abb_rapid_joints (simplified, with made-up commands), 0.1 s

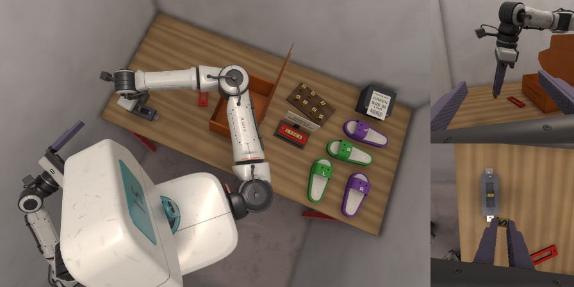R joints 97 13 -91 88 -97 87 36, 514 -8 1010, 24 0 -97, 62 -77 16, 17. L joints -16 31 25 136 109 -59 139, 384 166 1122, 51 -86 0, -85 -51 14, 128. Torso joints 397. Base. Camera 54 -131 1940, 22 -8 -97, -33 -95 0
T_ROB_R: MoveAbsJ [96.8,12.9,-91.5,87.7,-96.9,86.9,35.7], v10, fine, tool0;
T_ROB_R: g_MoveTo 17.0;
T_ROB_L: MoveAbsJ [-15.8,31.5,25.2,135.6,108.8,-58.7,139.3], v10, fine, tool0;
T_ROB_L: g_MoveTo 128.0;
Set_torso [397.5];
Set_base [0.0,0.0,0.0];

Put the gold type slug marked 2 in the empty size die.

T_ROB_R: MoveAbsJ [88.0,16.2,-92.2,87.6,-101.9,74.0,27.7], v500, fine, tool0;
T_ROB_R: g_MoveTo 0.4;
T_ROB_L: MoveAbsJ [-15.8,31.4,25.2,135.6,108.8,-58.7,139.2], v10, fine, tool0;
